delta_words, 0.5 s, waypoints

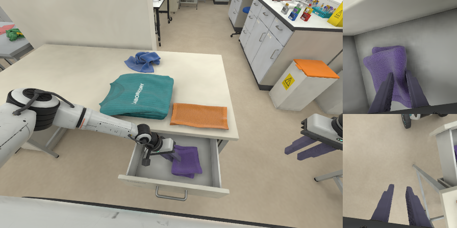R 424 442 179, 0 100 5, -85 -3 52, 28. L 21 664 238, 50 87 -5, -86 50 10, 28. Base. Head 6 52. Camera 1364, 0 78 62, 100 0 0

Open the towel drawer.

R right 0 L left 26 up 4 away 3 tipaway 1 tipleft 4 B500500500
